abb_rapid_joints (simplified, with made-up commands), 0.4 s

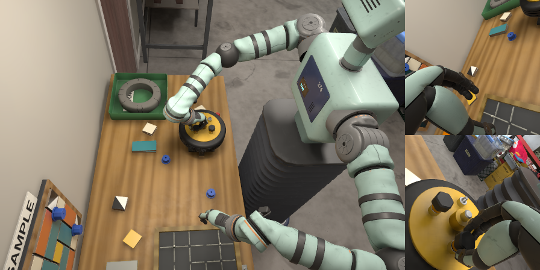R joints 75 12 -79 50 152 -139 -96, 427 -48 1007, 0 0 -100, -93 -38 1, 23, tips 12 22 104, 20 58 105, 6 57 105. L joints 10 90 -18 114 106 -53 4, 399 376 1103, 0 0 -100, -83 56 1, 47, tips 13 -9 105, 20 -69 106, 6 -69 105. Torso joints 407. Base. Camera 522 587 1898, -11 -55 -83, -99 6 9
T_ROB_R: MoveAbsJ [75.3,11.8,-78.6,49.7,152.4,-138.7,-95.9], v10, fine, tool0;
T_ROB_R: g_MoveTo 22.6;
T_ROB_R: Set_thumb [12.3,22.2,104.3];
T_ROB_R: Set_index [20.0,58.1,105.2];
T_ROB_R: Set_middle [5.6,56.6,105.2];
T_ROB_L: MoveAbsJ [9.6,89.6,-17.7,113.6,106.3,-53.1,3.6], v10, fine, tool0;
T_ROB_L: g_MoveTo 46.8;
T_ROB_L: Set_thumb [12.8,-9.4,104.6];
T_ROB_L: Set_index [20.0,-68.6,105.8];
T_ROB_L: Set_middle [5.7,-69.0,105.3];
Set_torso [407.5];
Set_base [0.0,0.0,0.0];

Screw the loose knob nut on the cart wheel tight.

T_ROB_R: MoveAbsJ [70.2,24.7,-74.7,61.5,147.0,-107.0,-74.2], v150, fine, tool0;
T_ROB_R: g_MoveTo 6.9;
T_ROB_R: Set_thumb [14.4,33.8,101.0];
T_ROB_R: Set_index [18.8,52.9,104.1];
T_ROB_R: Set_middle [4.7,51.4,103.0];
T_ROB_L: MoveAbsJ [9.3,89.7,-17.6,113.7,106.3,-52.8,3.5], v10, fine, tool0;
T_ROB_L: g_MoveTo 46.9;
T_ROB_L: Set_thumb [12.9,-9.5,104.6];
T_ROB_L: Set_index [20.0,-68.4,105.8];
T_ROB_L: Set_middle [5.4,-68.3,105.1];
Set_base [0.0,0.1,0.0];
